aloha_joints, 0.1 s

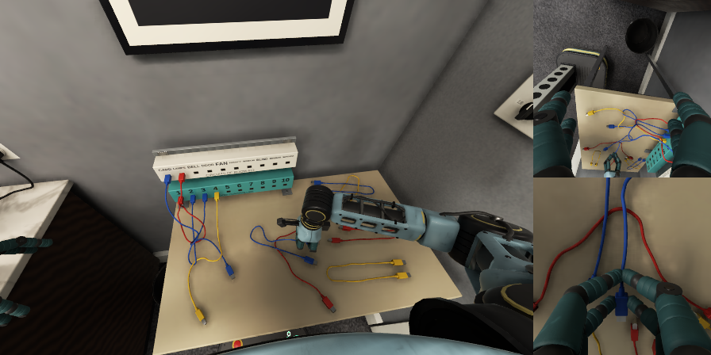R joints 36 50 -69 118 51 -85 76, 355 -173 827, 0 0 -100, 97 -23 0, 0, tips 19 -5 131, 19 5 131, -19 12 131, -19 -13 131. L joints 95 114 -95 119 103 -86 -166, 303 439 1021, 5 -26 -96, 99 16 1, 112, tips 18 66 131, 19 -66 131, -19 -66 131, -19 66 131. Torso joints 754. Base. Camera 127 -12 1449, 63 -11 -77, -17 -99 0
[1.660, 1.988, -1.662, 2.086, 1.792, -1.505, -2.889, 1.00, 0.018, 0.066, 0.131, 0.019, -0.066, 0.131, -0.019, -0.066, 0.131, -0.019, 0.066, 0.131, 0.633, 0.880, -1.200, 2.053, 0.890, -1.483, 1.323, 0.00, 0.019, -0.005, 0.131, 0.019, 0.005, 0.131, -0.019, 0.012, 0.131, -0.019, -0.013, 0.131, 0.754, 0.000, 0.000, 0.000]

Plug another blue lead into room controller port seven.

[1.660, 1.985, -1.663, 2.084, 1.792, -1.504, -2.888, 1.00, 0.018, 0.066, 0.131, 0.019, -0.066, 0.131, -0.019, -0.066, 0.131, -0.019, 0.066, 0.131, 0.725, 0.815, -1.212, 2.000, 0.960, -1.526, 1.047, 0.00, 0.019, 0.022, 0.113, 0.019, -0.033, 0.101, -0.019, -0.029, 0.102, -0.019, 0.028, 0.103, 0.754, 0.000, 0.000, 0.000]
